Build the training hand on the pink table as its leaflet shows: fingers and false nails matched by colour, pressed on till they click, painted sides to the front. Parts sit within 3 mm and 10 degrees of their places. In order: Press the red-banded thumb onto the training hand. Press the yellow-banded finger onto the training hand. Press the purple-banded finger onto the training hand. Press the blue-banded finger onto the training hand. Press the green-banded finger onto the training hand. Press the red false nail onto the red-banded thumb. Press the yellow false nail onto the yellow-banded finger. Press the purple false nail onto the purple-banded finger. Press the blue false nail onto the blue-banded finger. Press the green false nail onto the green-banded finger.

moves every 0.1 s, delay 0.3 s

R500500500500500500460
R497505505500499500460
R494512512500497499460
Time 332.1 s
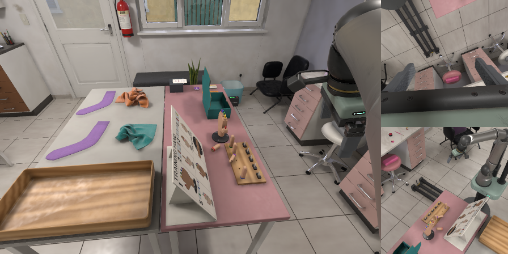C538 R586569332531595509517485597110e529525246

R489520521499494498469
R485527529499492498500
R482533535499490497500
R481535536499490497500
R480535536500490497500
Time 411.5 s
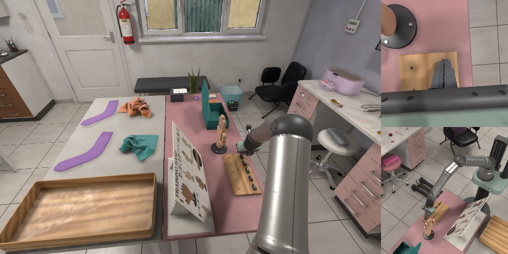C538 R575687431496591542599500510000e565574339

R472458505500500501500
R470458506
R470459506499500501500
R471461505
R475465505500500501500
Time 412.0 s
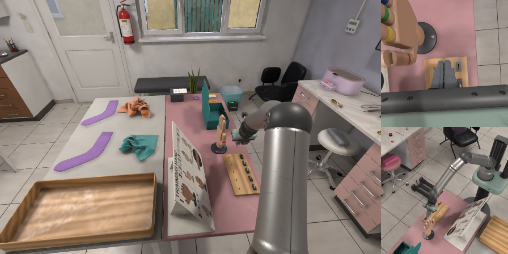C538 R564667432494590542599501510000e557562334

R482481503
R489497502500499501500
hold
R499501501
hold
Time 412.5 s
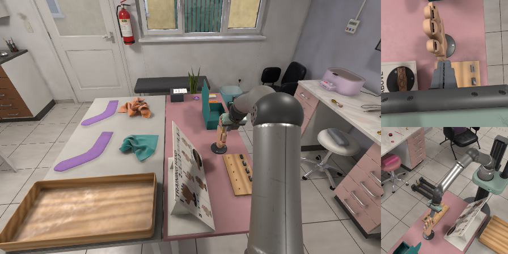C538 R550649435493590542599503510000e547555330

hold
hold
R499502500
R499503500499500500500
R499504501
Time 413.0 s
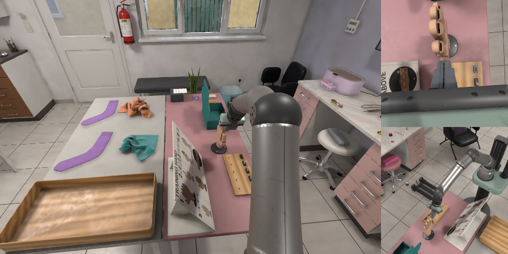C538 R548649435492590542599504511000e547555330

R499503501
R500503500
R500503499
R500504500
R500503500
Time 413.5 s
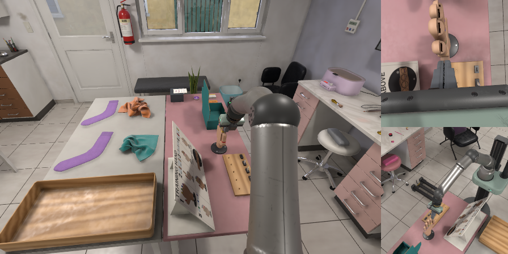C538 R548651436492591541599504511000e547556331

R500502500
hold
hold
hold
R500501500
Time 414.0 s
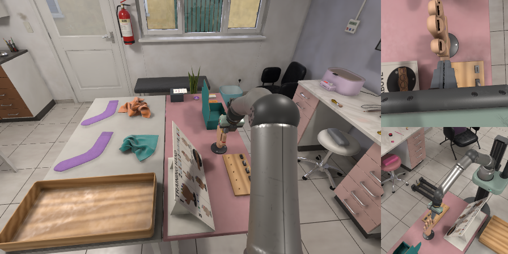C538 R548652435492591541599504511000e547557332

R500503500
R500504500
R500505500
R500508500
R500510500
R500513500
R500514500
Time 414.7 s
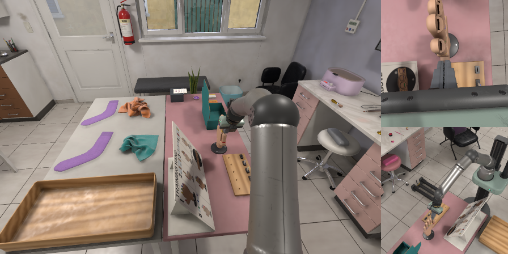C538 R548653436492591541599504511000e547557332

R500515500
hold
R500513500
R500511500
R500508500
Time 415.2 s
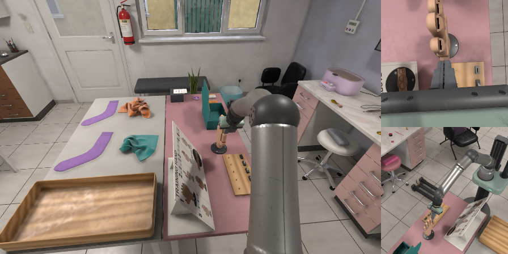C538 R548653436492590543599503511000e547557332

R500506500
R500503500
R500501500
R500499500
hold
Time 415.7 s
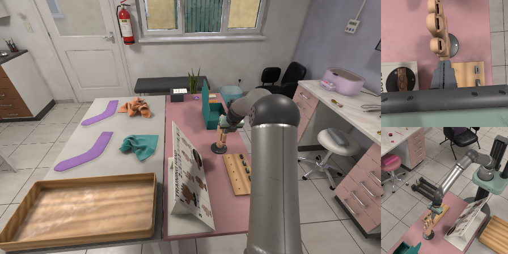C538 R548653436492590542599504511000e547557332

R500498500
hold
hold
R500500500
hold
hold
hold
R500500500500500500512
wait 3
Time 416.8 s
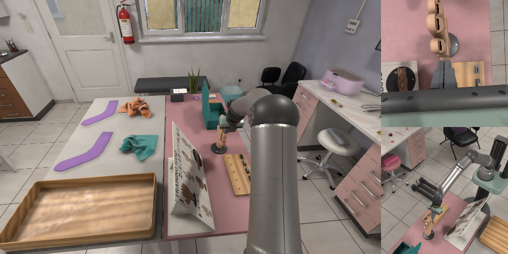C538 R548653435492591541599504511000e547557332

R500499500
R500491499
R501482497
R507481487
R514488476500501499500
R519503468
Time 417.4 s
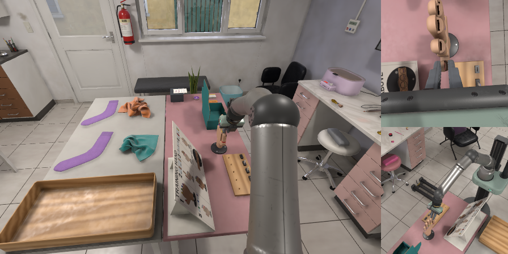C538 R548651435492591541599504511012e547556331

R520518464
R521525463
R521526463500500499506
R520526463
R521526463
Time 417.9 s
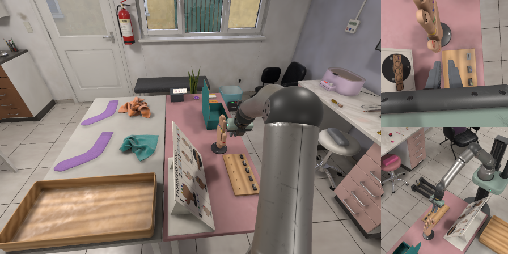C538 R556650422493591541599503510012e551548322

R521526463
R521526463500500499500
R521526463
R520526463
R519524466
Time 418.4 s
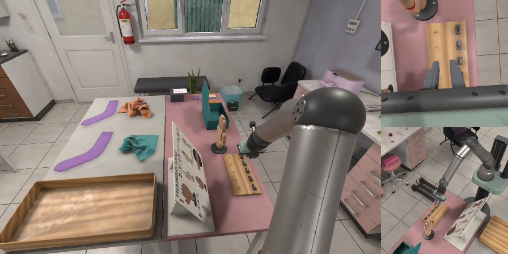C538 R568664401494591542599502510018e562545315

R517523470500500500500
R511520480
R505517491
R501510498
R500504499
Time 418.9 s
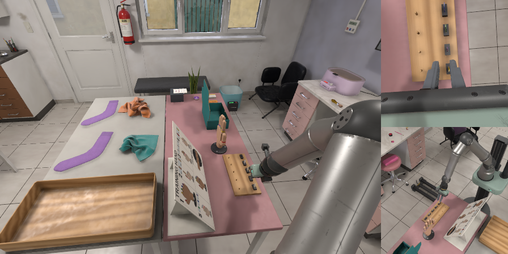C538 R578678382495591542599500510018e579548309

hold
hold
R500506502
R500512503
R500513503
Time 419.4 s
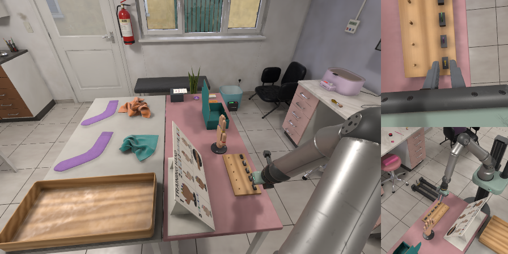C538 R580683380495591542599501510018e583551310

R500511502
R500507501
R500503501
hold
hold
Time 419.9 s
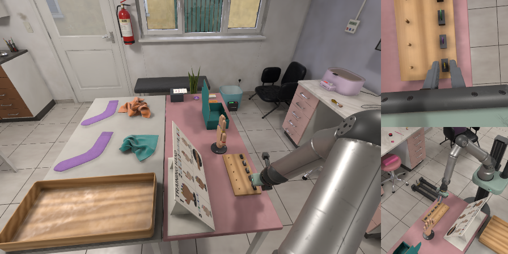C538 R580687381495591542599501510018e584555313

R500500500500500499482
hold
hold
hold
hold
hold
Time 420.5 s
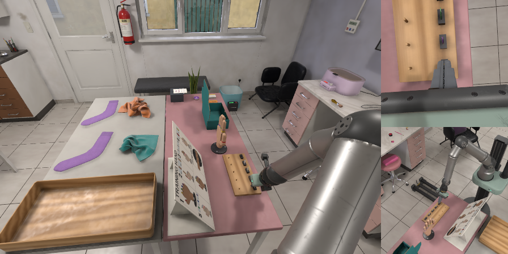C538 R580689381496591542599500510000e584555314

R500491500
R499481501
R495475510
R490473521500500501500
R485472530
R483471534
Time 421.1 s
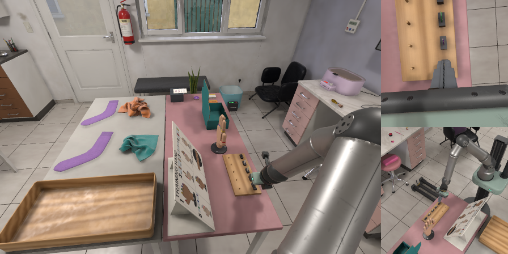C538 R579685381496591542599500510000e582552312

R481470536
R481470536
R482470537
R482470537500500501500
R482470536
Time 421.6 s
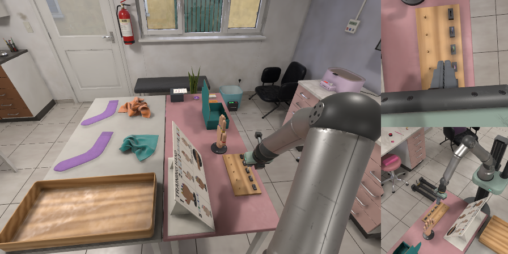C538 R571669397495591542599501510000e567546315

R481470536
R481471536
R482471536500500501500
R482471536
R482471536
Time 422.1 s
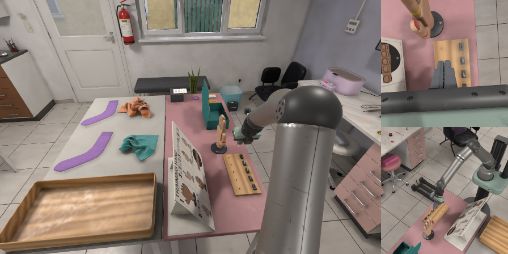C538 R561652417494591542599502510000e553546320

R483472534
R485477530
R490490521
R494503511
R498505504
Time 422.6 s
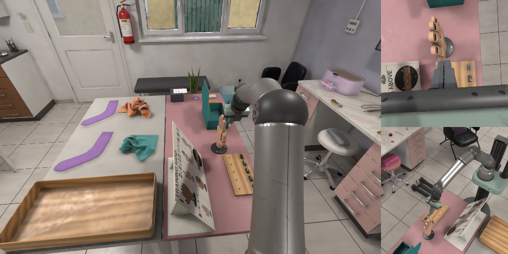C538 R551636437493591541599503510000e546552328

R499501502
hold
hold
hold
R500501500500500501500
